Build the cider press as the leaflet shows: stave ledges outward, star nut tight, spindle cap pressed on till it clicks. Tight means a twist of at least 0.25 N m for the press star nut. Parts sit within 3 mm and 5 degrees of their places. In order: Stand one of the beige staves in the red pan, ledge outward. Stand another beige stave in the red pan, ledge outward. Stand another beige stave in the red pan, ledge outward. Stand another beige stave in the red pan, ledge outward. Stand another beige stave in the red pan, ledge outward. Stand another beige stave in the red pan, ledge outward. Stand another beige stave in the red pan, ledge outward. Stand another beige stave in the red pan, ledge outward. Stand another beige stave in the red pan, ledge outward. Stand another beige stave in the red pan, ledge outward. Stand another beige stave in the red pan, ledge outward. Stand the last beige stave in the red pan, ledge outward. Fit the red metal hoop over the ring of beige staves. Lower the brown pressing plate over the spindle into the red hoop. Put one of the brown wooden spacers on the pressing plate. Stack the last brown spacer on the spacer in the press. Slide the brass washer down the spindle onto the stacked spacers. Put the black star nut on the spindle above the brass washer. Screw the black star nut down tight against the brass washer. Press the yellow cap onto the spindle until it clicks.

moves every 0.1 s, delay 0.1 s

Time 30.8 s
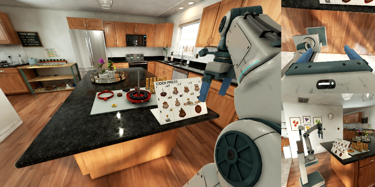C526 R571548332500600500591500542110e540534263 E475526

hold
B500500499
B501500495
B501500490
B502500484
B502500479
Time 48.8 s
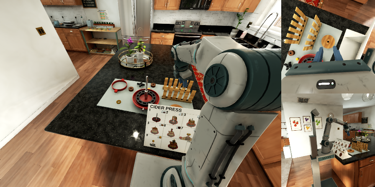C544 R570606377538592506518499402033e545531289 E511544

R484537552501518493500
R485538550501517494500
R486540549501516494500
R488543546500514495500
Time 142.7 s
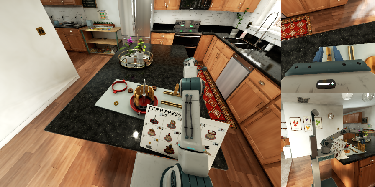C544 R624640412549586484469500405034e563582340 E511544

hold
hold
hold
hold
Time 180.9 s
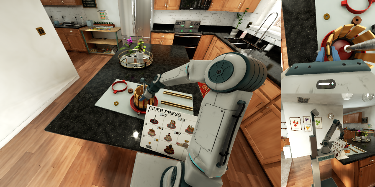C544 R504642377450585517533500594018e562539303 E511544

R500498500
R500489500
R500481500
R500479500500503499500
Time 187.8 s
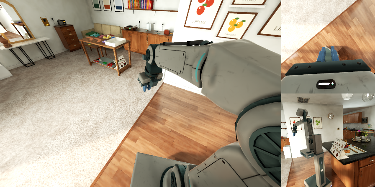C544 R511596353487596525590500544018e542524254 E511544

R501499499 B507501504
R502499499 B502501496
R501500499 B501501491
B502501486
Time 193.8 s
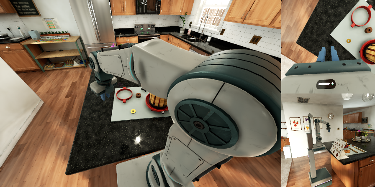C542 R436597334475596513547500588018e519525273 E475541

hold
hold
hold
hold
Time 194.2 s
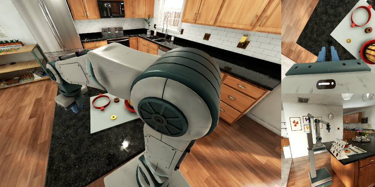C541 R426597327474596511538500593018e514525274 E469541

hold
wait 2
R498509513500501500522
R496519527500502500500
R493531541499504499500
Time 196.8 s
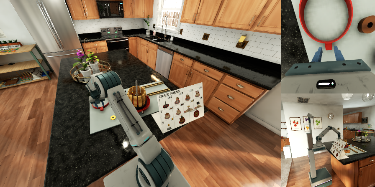C541 R414672396497600508593500537040e467567337 E469541

R500517501
R500514500
R500511500500500500492
R500507500
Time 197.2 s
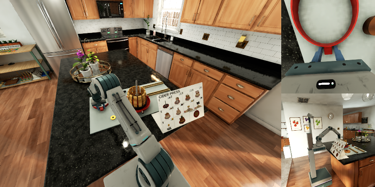C541 R414678396497600508593500537040e466571338 E469541

R500504500
R499502502
R498501505
R498501505
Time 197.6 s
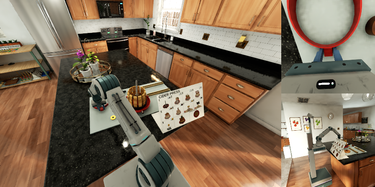C541 R414679397497600508593500537032e465572339 E469541

R499500504
hold
hold
R500500500500500501468
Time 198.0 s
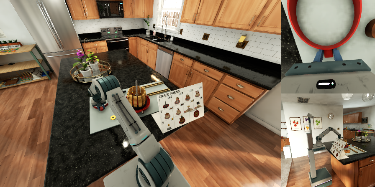C541 R413679398497600508593500537032e465573339 E469541

hold
R500500501500500500500
hold
hold
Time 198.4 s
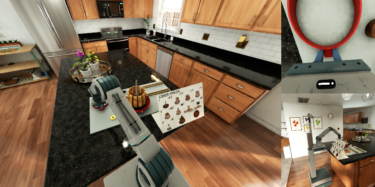C541 R413679398497600508593500538027e465573340 E469541

R500500500
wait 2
R500493500
R500486500
R500480501
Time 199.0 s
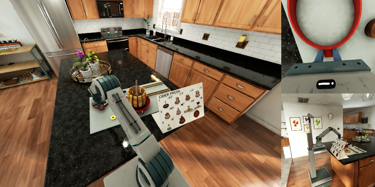C541 R414677398497600506593500537027e466572339 E469541

R500477500502500501500
R499479500
R499482501
R500489501
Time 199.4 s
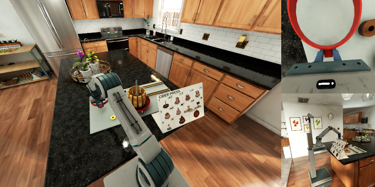C541 R414669398497600507593500537027e467568337 E469541

hold
R500498500
R500499500502500501500
hold
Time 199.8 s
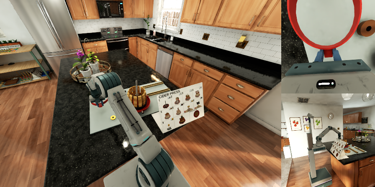C541 R414668398497600507593500537027e468567337 E469541

R500498500
R501497500
R506491501
R514484502501501500500
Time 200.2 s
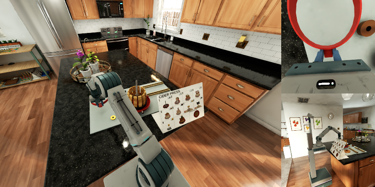C541 R415667398497600508593500538027e469566336 E469541

R520476502501504501500
R523469502502506501500
R526463503502509500500
R528460503501512500500
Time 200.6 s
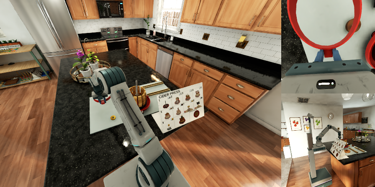C541 R424655399497600509596500529027e475557333 E469541

R528458503501515500500
R527457503501516501500
R525455503501517501500
R525455503501518500500
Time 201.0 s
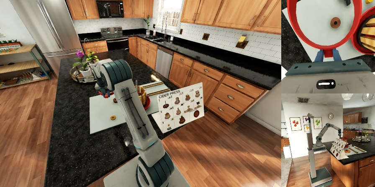C541 R436637400498600508600501505027e482548326 E469541

R524456503501519500500
R524457503501520500500
R525459503501520500500
R525461502501520500500
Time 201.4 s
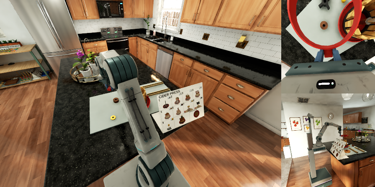C541 R447619401501600508597501475027e487542321 E469541

R524465502501519500500
R524469502501519500500
R523477502501519499500
R522484502501518499500
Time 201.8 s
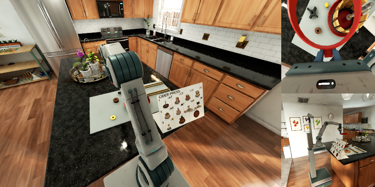C541 R457607401503600507585502447027e491539318 E469541

R520491502501516500500
R519496502501515500500
R518503502501515499500
R517510502501515498500
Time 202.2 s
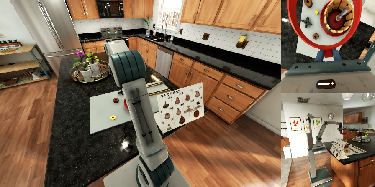C541 R466606402504600506568502426027e493538317 E469541

R516518502501516498500
R515524502501516499500
R513531502501516499500
R511536502501515499500
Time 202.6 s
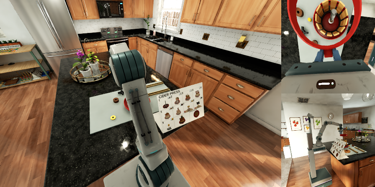C541 R472618403505600505548501412027e492539318 E469541

R508536502501512499500
R506533501501509499500
R503526501501505498500
R501518500
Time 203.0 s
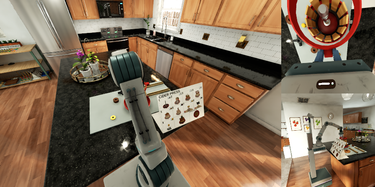C541 R474631404506600504538502407027e490542322 E469541

R500509500
hold
hold
hold
R500498499500501499500
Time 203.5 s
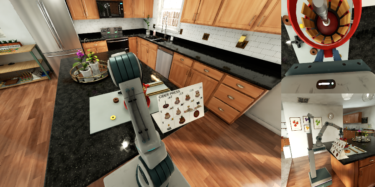C541 R474633404506600504538502407027e490542322 E469541

R500499499500501498500
R499501499
R499503499500500498500
R500504499
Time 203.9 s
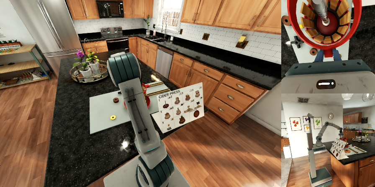C541 R473634403507600504537501407027e489543323 E469541

R500504500
R500504500500500499500
R500504500
R501504500
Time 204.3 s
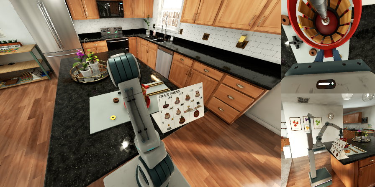C541 R473637403507600503537500407027e489543324 E469541

R501504500
R501504499
R500504499
R500504500
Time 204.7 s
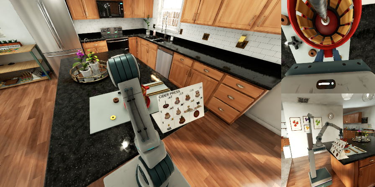C541 R473639403507600503537500407027e488544324 E469541

R500505500
R501505500
R501504500
R501504500
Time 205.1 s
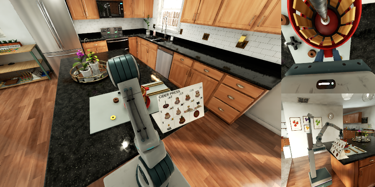C541 R473642403507600503537500407027e488545325 E469541

R500505499
R500504499
R500504500
R501504500
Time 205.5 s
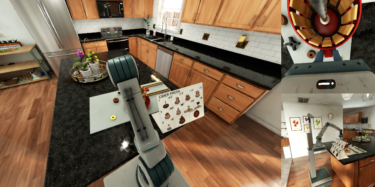C541 R473644403507600503537500407027e487545326 E469541

R501502500
hold
hold
R500499500
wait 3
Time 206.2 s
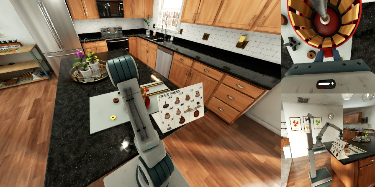C541 R473645404507600503537500407027e487546326 E469541

R500500500500500500515
hold
hold
hold
R500498499
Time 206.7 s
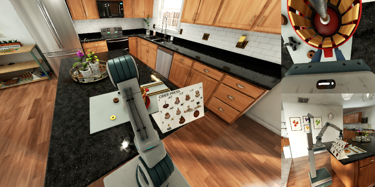C541 R473645404507600503537501407042e487546326 E469541

R499491498
R499483496499497501527
R505476493499491502500
R516474491498484503500
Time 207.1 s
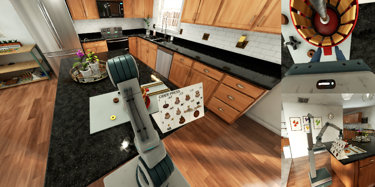C541 R473640402506600503540500408070e490543323 E469541

R530473489497476505500
R539475488495470506500
R545480491494467506500
R547486494493466505500
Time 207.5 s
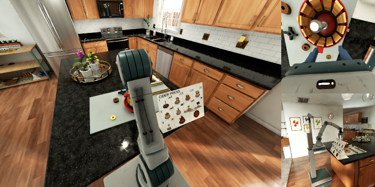C541 R486629398499600499571500430069e502537318 E469541

R548492499492465504500
R549497502492465504500
R550502506492466503500
R550505509492466501500
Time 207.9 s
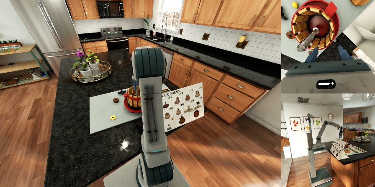C541 R510626398497599485598500480069e511539324 E469541

R549511512491466500500
R549515515491466499500
R549519518492466498500
R548522520492465497500
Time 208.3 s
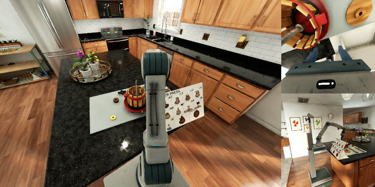C541 R529631403507596474597500524069e518547337 E469541

R547526522493465496500
R546529524493466495500
R545532525494466494500
R544535526495466493500
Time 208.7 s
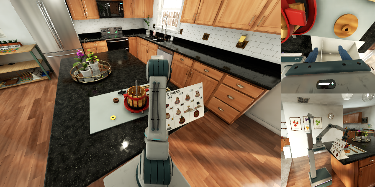C541 R549642412527592472573500568069e522559349 E469541

R540539525497468493500
R534540522498472493500
R523536515499481495500
R512529509500489497500
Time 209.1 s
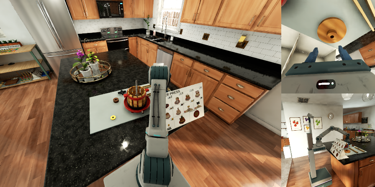C541 R565659422545587482537500593069e525569356 E469541

R504516504
R500505501
hold
hold
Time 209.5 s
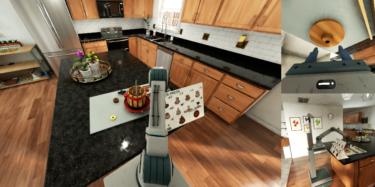C541 R567665424548586485531499595069e525571357 E469541

R498508500
R497517500500499500500
R498519501
R499515501
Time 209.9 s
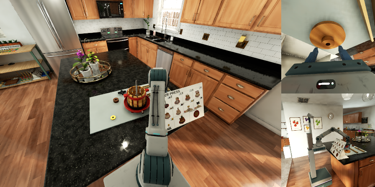C541 R566669424548586485531499595069e525574358 E469541

R500511500
R500509499
R500505500
R500503500
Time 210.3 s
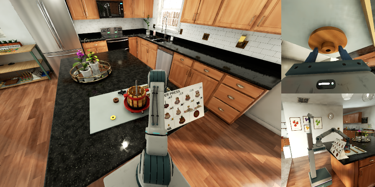C541 R566674424548586485531499595069e525576360 E469541

hold
hold
R500500500500500501460
R500500500500500501460
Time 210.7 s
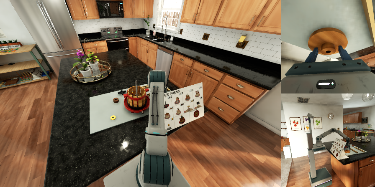C541 R566674424548586485531499595069e525576360 E469541

R500500500500500500460
R500500500500500500460
R500500500500500500490
R500500500500500500490
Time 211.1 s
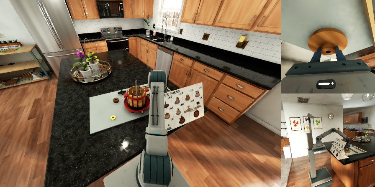C541 R566674424548587485531499595045e525576360 E469541

R500500500500500500490
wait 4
R499487500
R497472499
R491454499
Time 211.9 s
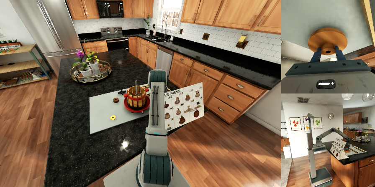C541 R566669424547587486530499595045e525573358 E469541

R484444498500499500500
R475440497500498500500
R469442495500498500500
R464444495499498499500
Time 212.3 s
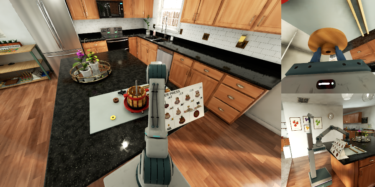C541 R556645422548587487528499596045e520560349 E469541

R462445495499497500500
R459447495500496500500
R458448494500496500500
R455451493500497500500
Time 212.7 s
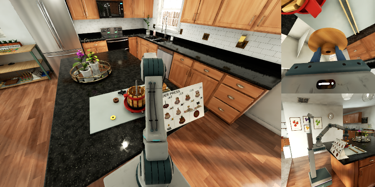C541 R539622420548587490523499597045e513551341 E469541

R453454493500496500500
R451457492500495500500
R448460491500495500500
R446468489500496500500
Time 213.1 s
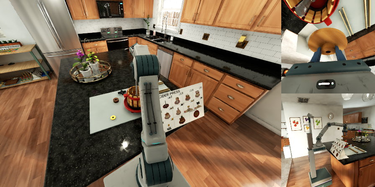C541 R518603417549587493516499599045e505547335 E469541

R447476489499496500500
R456489490499496500500
R467502492500497500500
R480513495500498500500
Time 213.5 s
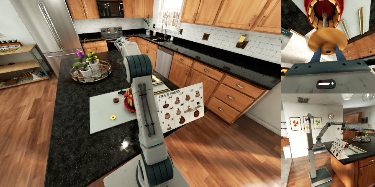C541 R499598412549587495511499599045e499546332 E469541

R490517498
R496513499
hold
hold
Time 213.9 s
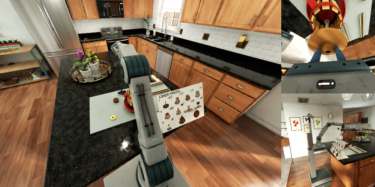C541 R496603412549587496510499599045e497546332 E469541

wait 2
R500500500500499500500
R500501500501499500500
R500503500
R500505500
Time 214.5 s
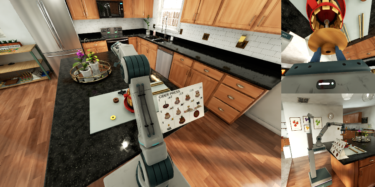C541 R496604412549587497509499600045e497546332 E469541

R500506500
R500505500
R500505499
R500505500
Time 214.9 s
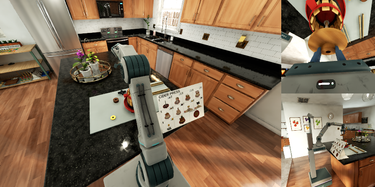C541 R496606412549587497509498600045e497546332 E469541

R500505500
hold
hold
hold
